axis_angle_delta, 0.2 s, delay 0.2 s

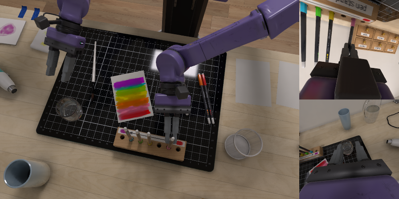R 579 -291 933, 84 -12 -53, -14 -99 0, 39. L 677 66 893, 89 18 -42, -20 98 0, 8. Base. Camera 791 46 1499, -33 -10 -94, -24 97 -2

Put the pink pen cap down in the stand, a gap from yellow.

right position: 0.0 0.0 0.0
left position: 0.0 0.0 0.1; gripper: 2.8
